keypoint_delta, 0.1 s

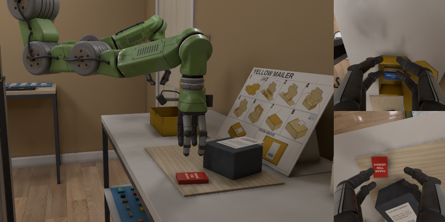R 63 255 873, -1 100 1, -12 -1 99, 65, tips 18 -40 146, 18 40 146, -18 40 146, -18 -40 146. L -41 161 1578, 2 100 -8, 96 0 28, 28, tips 19 22 146, 18 -22 146, -18 -22 146, -18 22 147. Base. Camera 1123, 0 18 98, 100 0 0

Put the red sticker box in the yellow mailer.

R501515467501500494501501503t500500500i500500500m500500500r500500500 L500500500496500499504500501t500500500i500499500m500500500r500499499 B500500500
